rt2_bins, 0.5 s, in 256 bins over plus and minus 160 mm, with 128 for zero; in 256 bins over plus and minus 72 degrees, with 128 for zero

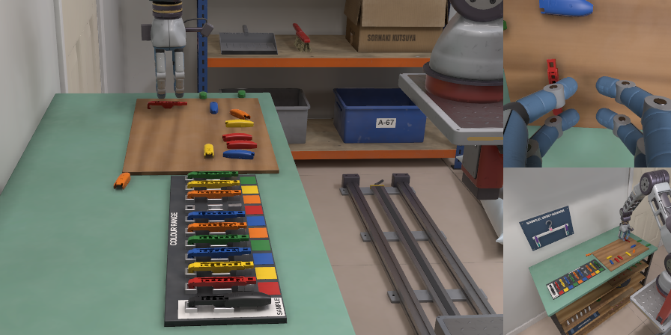R 831 -185 63, -1 0 -100, -7 100 0, 17, tips 18 -17 147, 18 17 146, -18 17 147, -18 -17 147. Base. Camera 797 1325 511, -8 -92 -38, -100 8 2

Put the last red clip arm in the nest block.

0 134 101 119 128 127 129 219 128 128 128 128 128 128 128 128 128 128 128 128 128 128 128
